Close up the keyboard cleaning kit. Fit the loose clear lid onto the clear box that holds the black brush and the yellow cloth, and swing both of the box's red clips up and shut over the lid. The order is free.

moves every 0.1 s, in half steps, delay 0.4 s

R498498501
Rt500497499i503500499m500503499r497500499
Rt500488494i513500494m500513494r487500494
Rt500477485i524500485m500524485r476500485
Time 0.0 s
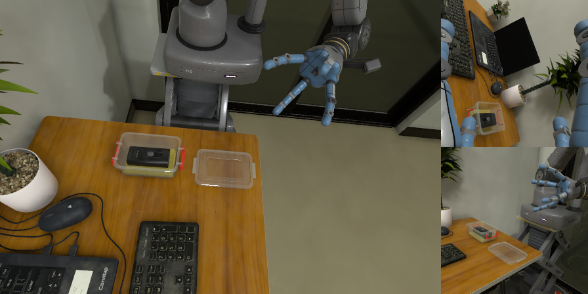C556 R548579333437507422424472559126t500427623i572500623m500572623r428500623e546521395

Rt500473480i527500479m500527479r473500479
Rt500480483i521500481m500521481r479500481
Rt500489489
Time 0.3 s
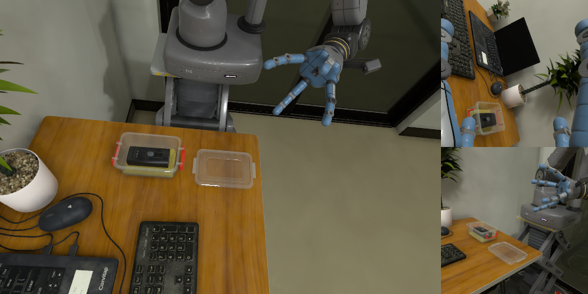C556 R548579332437507422424472559126t500424622i576500622m500576622r424500622e546521395

hold
Rt500498497
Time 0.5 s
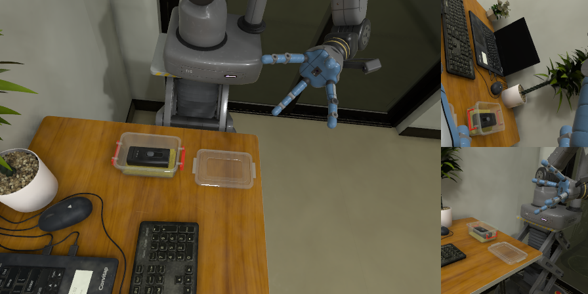C556 R548579332437507422424472559126t500406610i593500611m500593611r407500611e546521395

Rt500499499i500500501m500500501r500500501
R494504501494506485500t500509508i487500510m500487510r513500510
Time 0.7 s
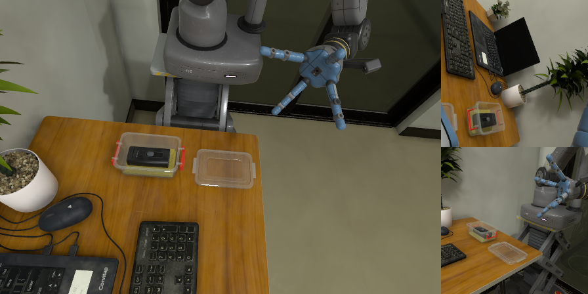C556 R548579332437507422424472559126t500397602i602500602m500602602r398500602e546521395

R487516498487514462500t500511509i487500510m500487510r513500510
R482524496482522444500t500512510i493500506m500493506r507500506
R479528495477530435500t500501501i499500501m500499501r501500501
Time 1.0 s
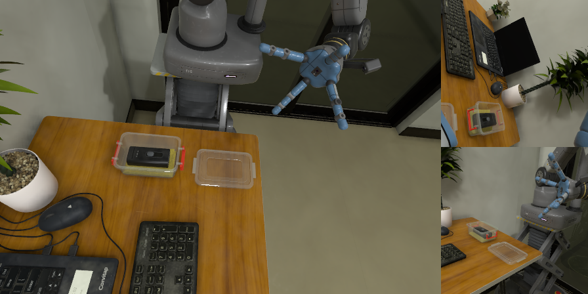C556 R548579332437507422424472559126t500396600i604500601m500604601r396500601e546521395

R479530495473538431500t500502502i491500506m500491506r509500506
R478530493469542428500t500500499i497500502m500497502r503500502
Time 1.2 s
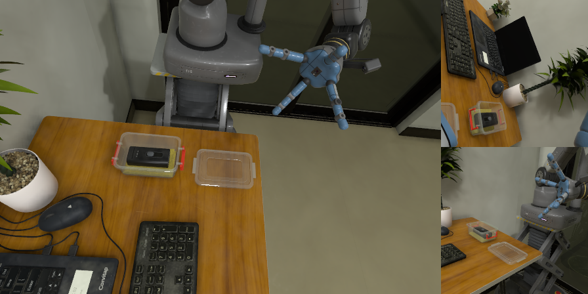C556 R547580332436510424424480562126t500400605i596500608m500596608r404500608e545521394

R478530493465548428500i499500500m500499500r501500500
R477528494464552431500t500501500
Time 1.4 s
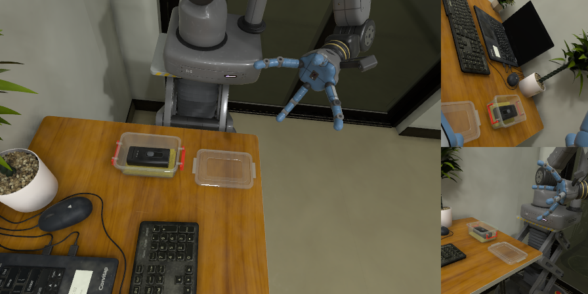C556 R545583332432519429428502570126t500407610i592500611m500592611r408500611e544520393

R477528494465556433500t500504503i497500502m500497502r503500502
R479526495465560437500i501500499m500501499r499500499
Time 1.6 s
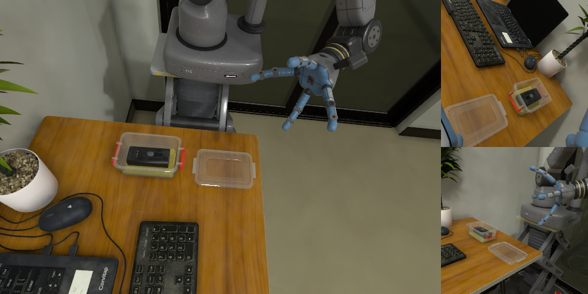C556 R543587331429531437444528578126t500406609i588500614m500588614r412500614e542520391

R479524495465564442500t500502502
R478524493464566444500
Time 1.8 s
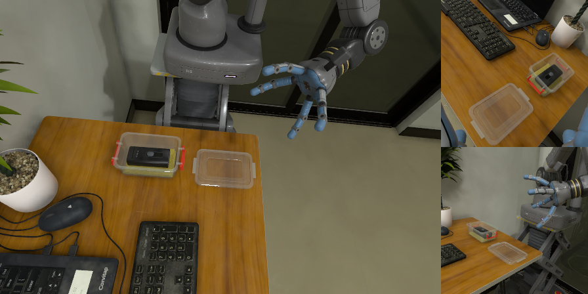C556 R541591330428543446470551581126t500407609i588500613m500588613r412500613e540519389

R479524495463570447500
R479522495465572451500
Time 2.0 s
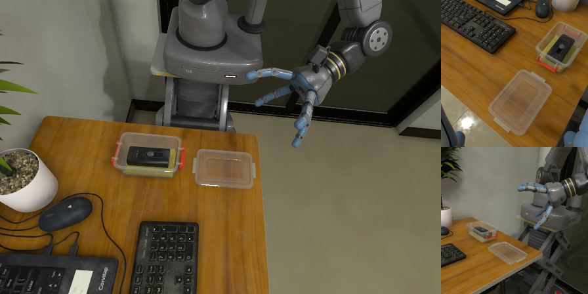C556 R538595330429554455502565576126t500409611i588500613m500588613r412500613e537519387

R479520495467574454500
R480520497467578459500
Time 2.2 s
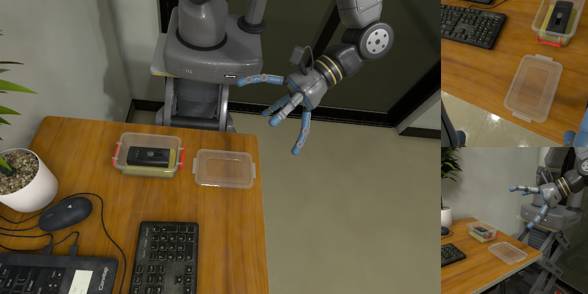C556 R537597329431562462526570567126t500411612i589500613m500589613r411500613e536518386

R480522497469580462500
R482520496470580464500
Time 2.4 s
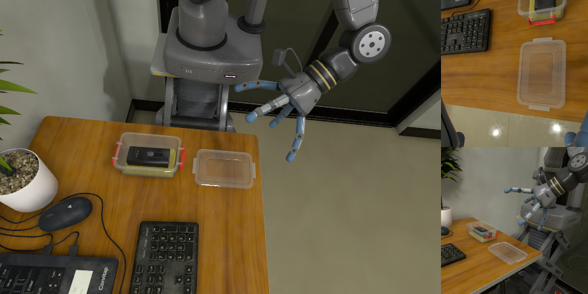C556 R534601329437573472562568539126t500410612i590500612m500590612r410500612e532517383

R483518498473582465500
R483518498474584468500
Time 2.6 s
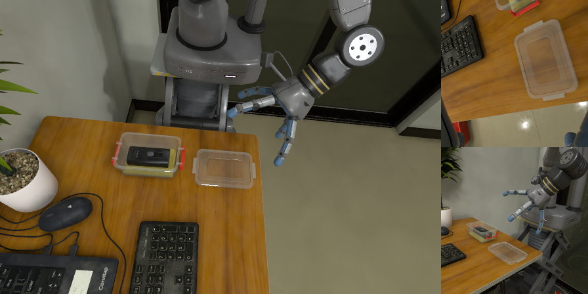C556 R532604328444580480580559510126t500410612i590500612m500590612r410500612e529517382

R485518497475584470500
R485518497478586471500
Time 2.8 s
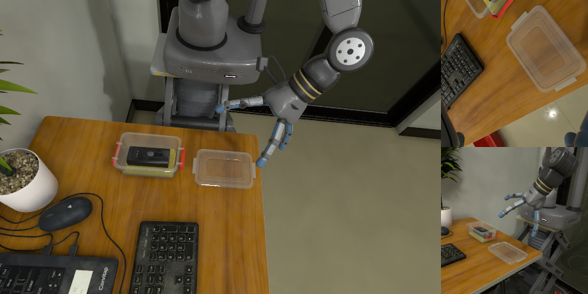C556 R530607328451586486586546478126t500410612i590500612m500590612r410500612e526516380

R486518498482588473500
R486518498483588475500
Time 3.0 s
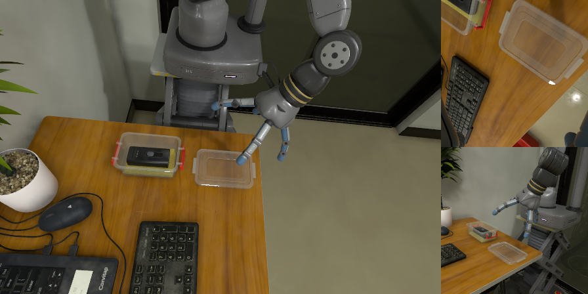C556 R529609327459591492579531448126t500410612i590500612m500590612r410500612e523516379

R486518498484588479500
R487516500487590480500
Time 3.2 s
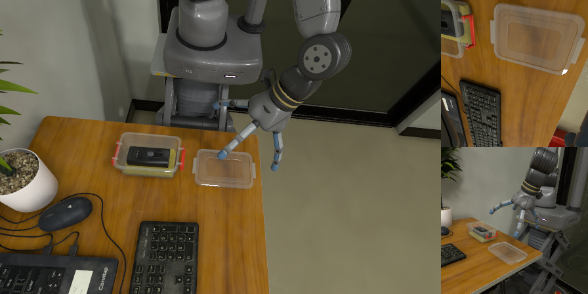C556 R528612327467594495561517422126t500410612i590500612m500590612r410500612e521516378

R489516501489590479500
R491516500490588481500
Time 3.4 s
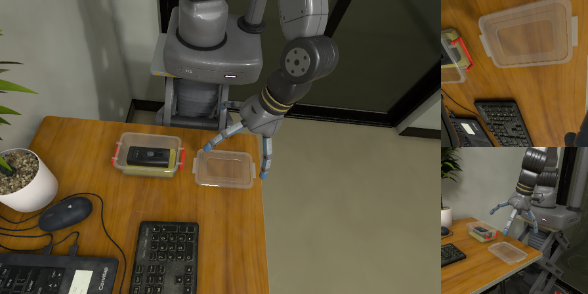C556 R526614327476597499532507406126t500410612i590500612m500590612r410500612e518516377

R491520500494580485500
R493528499498572488500
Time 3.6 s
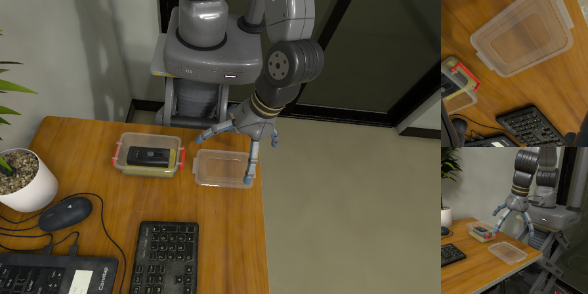C556 R526616326482598499508501400126t500410612i590500612m500590612r410500612e517516376

R496524500500550491500
R496510502
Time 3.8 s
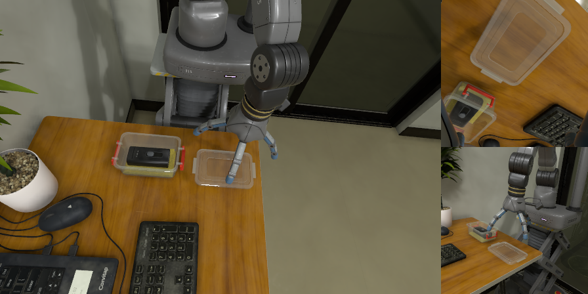C556 R525618326492600500465497406126t500410612i590500612m500590612r410500612e514516375

hold
hold
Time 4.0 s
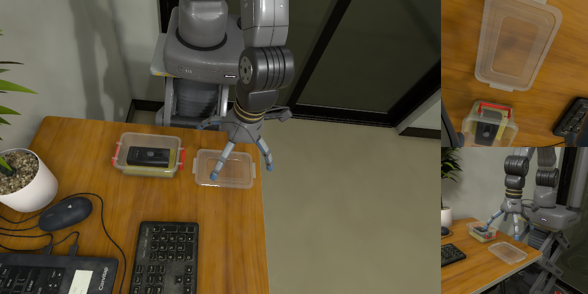C556 R524621326497600500439498421126t500410612i590500612m500590612r410500612e513517373

R499496503500500500500
hold
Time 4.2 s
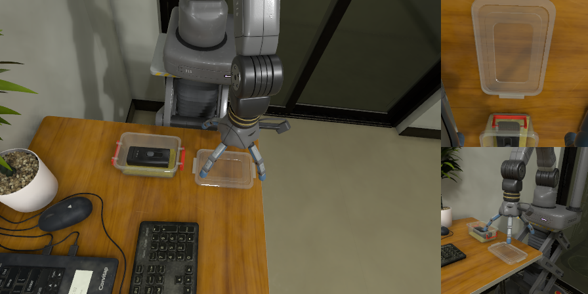C556 R524624326500600500427500431126t500410612i590500612m500590612r410500612e512518372

R496506502
R493542504498498501500
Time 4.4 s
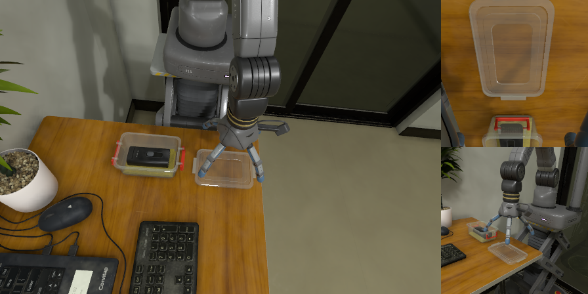C556 R524624326500600500427500431126t500410612i590500612m500590612r410500612e512518372

R490572507
R492572506
R496558505
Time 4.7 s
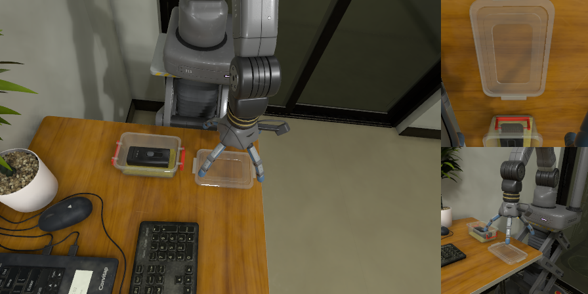C556 R524624326500600500427500431126t500410612i590500612m500590612r410500612e512518372

R497542504
R498530501
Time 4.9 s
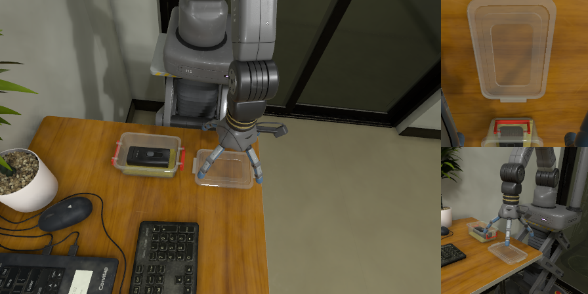C556 R523630326500600500428500431126t500410612i590500612m500590612r410500612e513522368

R498520501
R498512501
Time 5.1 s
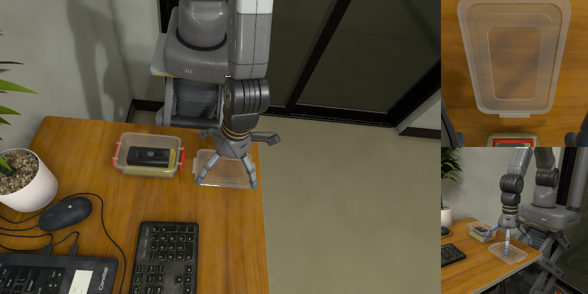C556 R522638327500600500428500431126t500410612i590500612m500590612r410500612e514526364

R499504503
hold
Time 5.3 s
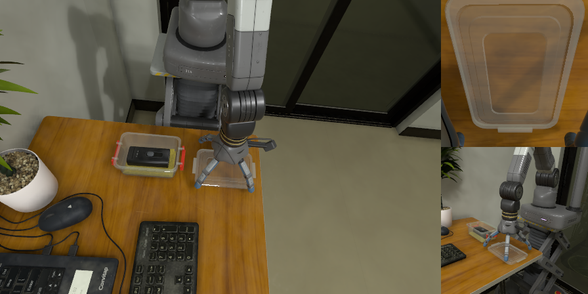C556 R522642327500600500428500431126t500410612i590500612m500590612r410500612e514528362

hold
R498498501
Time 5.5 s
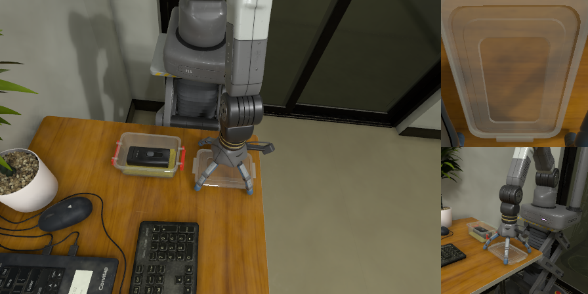C556 R522645327500600500428500431126t500410612i590500612m500590612r410500612e514529361

hold
hold
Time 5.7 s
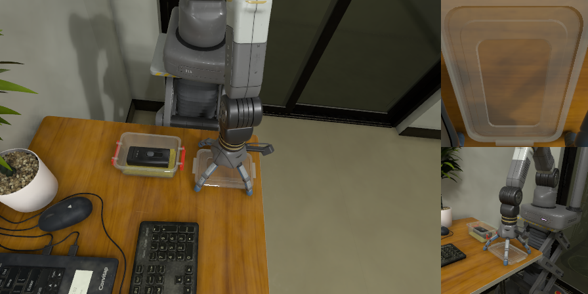C556 R522645327500600500428500431126t500410612i590500612m500590612r410500612e515529361

R496496502
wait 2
Rt500502501i499500501m500499501r501500501
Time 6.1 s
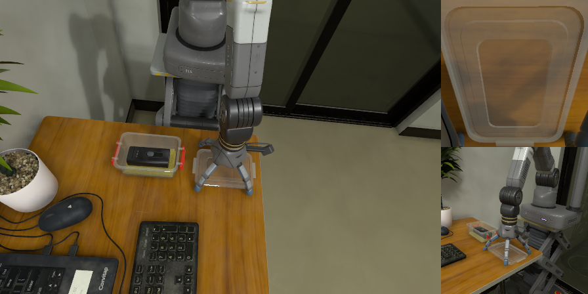C556 R522645327500600500428500431126t500410612i590500612m500590612r410500612e515530361

Rt500506504i495500504m500495504r505500504
hold
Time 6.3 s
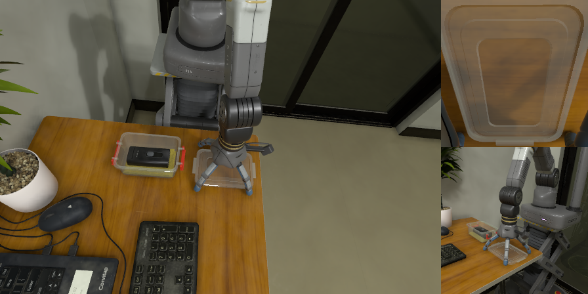C556 R522645327500600500428500431126t500410612i590500612m500590612r410500612e514529361

Ri495500504m500495504r505500504
Rt500504503i494500504m500494504r506500504
Rt500504503i494500504m500494504r506500504
R499502503t500504503i493500504m500493504r507500504
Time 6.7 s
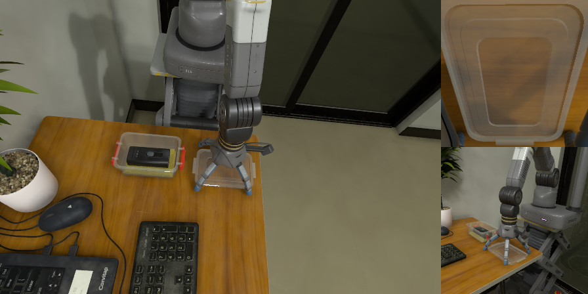C556 R522645327500600500428500431126t500413614i588500614m500588614r412500614e514529361

Rt500505503i493500504m500493504
R497502504t500505503r507500504
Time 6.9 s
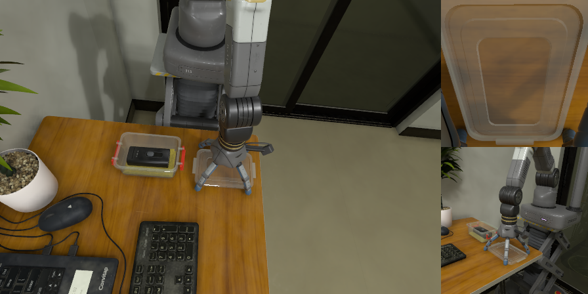C556 R522645327500600500428500431126t500415615i587500615m500587615r414500615e514529361

Rt500506504
R499502503i494500504m500494504
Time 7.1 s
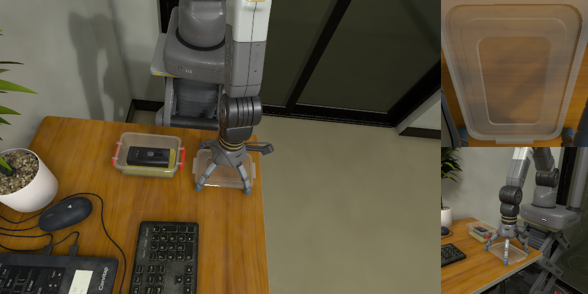C556 R522644327500600500428500431126t500416617i584500617m500584617r416500617e514529362

Rt500501500i499500501m500499501r506500504
Rt500504502i494500503m500494503r506500503
R498502501i493500503m500493503
Rt500506503i492500504m500492504r507500503
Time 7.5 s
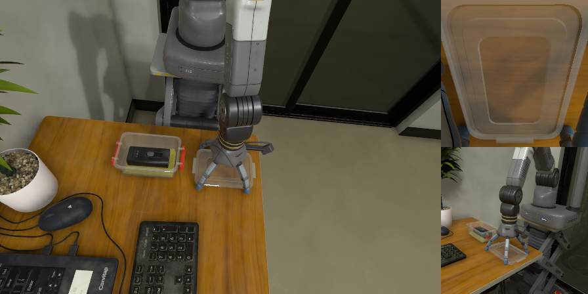C556 R522644327500600500428500431126t500418618i583500618m500583618r418500618e514529362

Rr507500503
R499502503i493500503m500493503
hold
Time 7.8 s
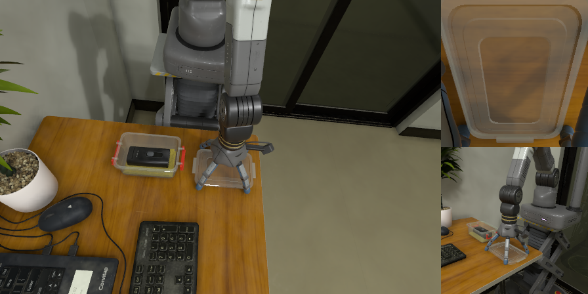C556 R522644327500600500428500431126t500418618i583500618m500583618r418500618e514529362

hold
R499500503
R499494503
R496482502
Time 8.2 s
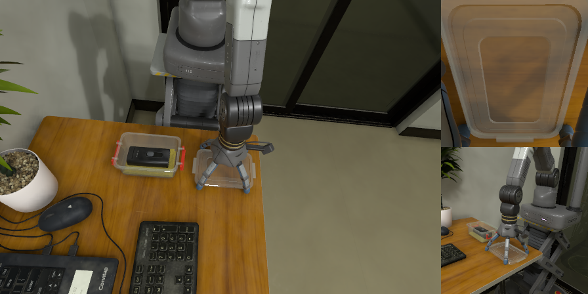C556 R522644327500600500428500431126t500419618i582500618m500582618r419500618e514529362

R496456502
R494434501
R477424503
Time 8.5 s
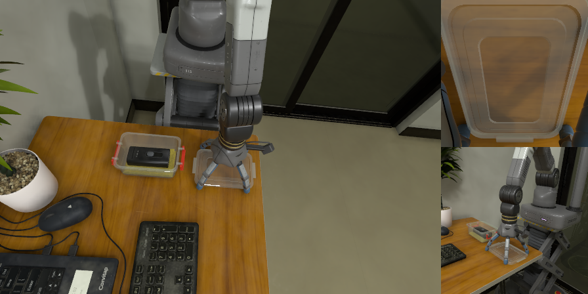C556 R522644327500600500428500431126t500419618i581500618m500581618r419500618e514529362

R454426503
R429444503
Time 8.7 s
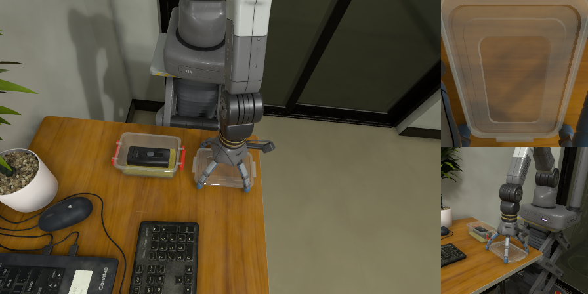C556 R522640327500600500428500431126t500419619i581500618m500581618r419500618e514526364

R412466505
R405484504
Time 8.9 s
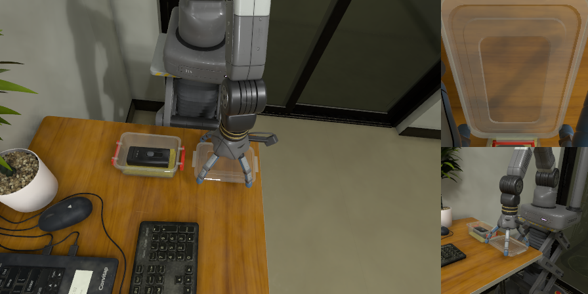C556 R521634327500600500428499431126t500419619i581500618m500581618r419500618e513523366

R403492505500500500500
R403496505
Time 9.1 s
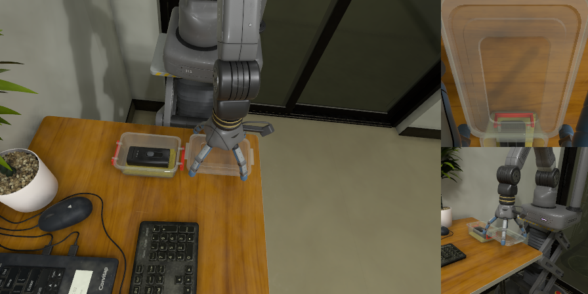C556 R515626327500600499428499431126t500419619i581500618m500581618r419500618e510518371

R403500505
R408506505
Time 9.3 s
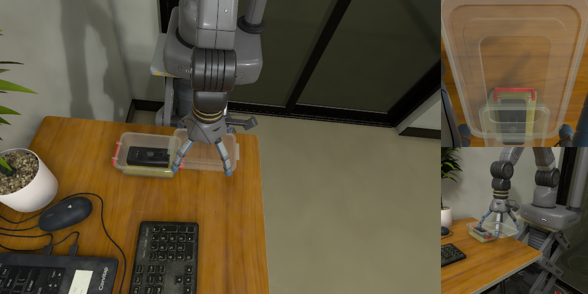C556 R502623327500600500428500431126t500419619i581500618m500581618r419500618e502516374

R421508505
R453504504
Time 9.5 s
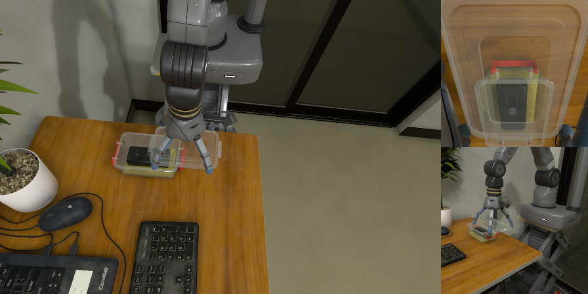C556 R492623328501600500428500431126t500419619i581500618m500581618r419500618e497516374

hold
R498498501
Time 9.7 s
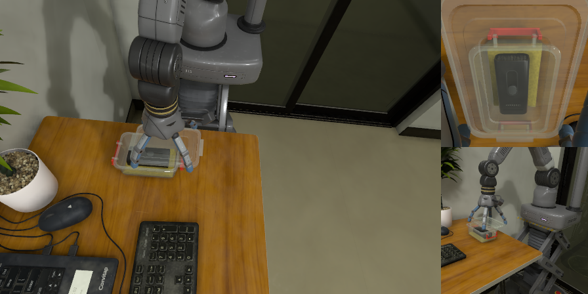C556 R481624328501600500428500431126t500419619i581500618m500581618r419500618e492517374

hold
R501500502t500506502i492500504m500491504r509500504
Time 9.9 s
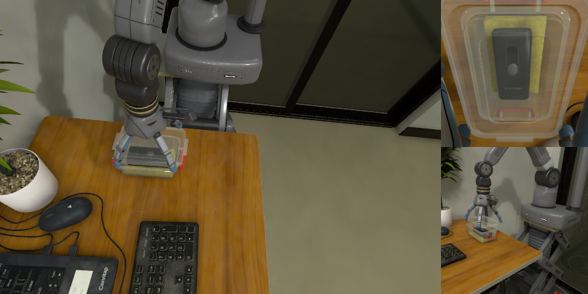C556 R475624329500600500428500431126t500419619i581500618m500581618r419500618e489518373

R500512500t500509504i486500506m500485506r514500506
R497524499t500510504i485500506m500484506r516500506
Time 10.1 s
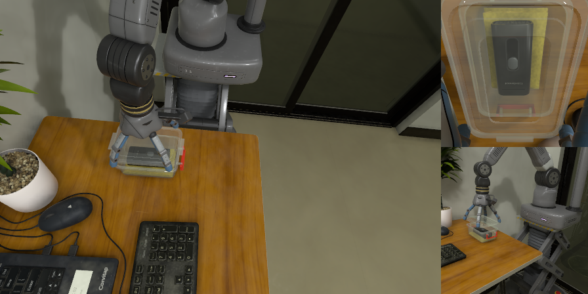C556 R475624329500600500428500431126t500419619i581500618m500581618r419500618e489518373

R498524501i485500506m500484506
R498516501t500510504m500485506r515500506
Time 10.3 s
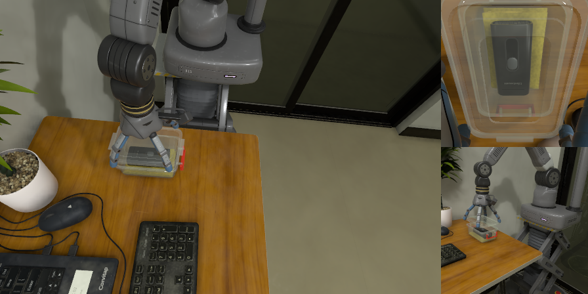C556 R475625329500600500428500431126t500419619i581500618m500581618r419500618e489518373

R501512502
R500508500
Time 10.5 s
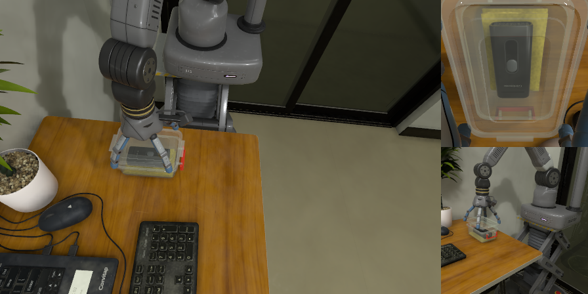C556 R475627328500600500428500431126t500420619i580500619m500580618r420500619e489518373

R499504503
R499506503
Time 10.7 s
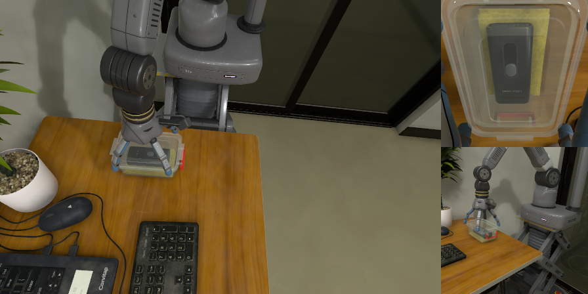C556 R475630328500600500428500431126t500421619i580500619m500580618r421500619e488520370

R499508503
R499508503
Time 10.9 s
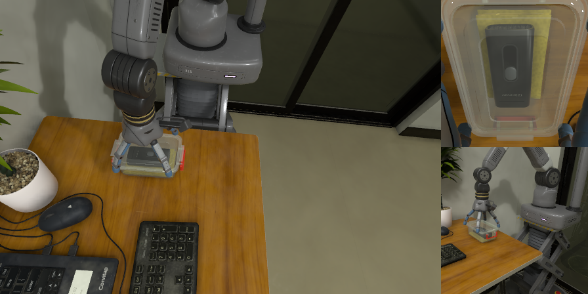C556 R475631328500600500428500431126t500420619i580500619m500580618r420500619e488521370

R498510501
R500510500
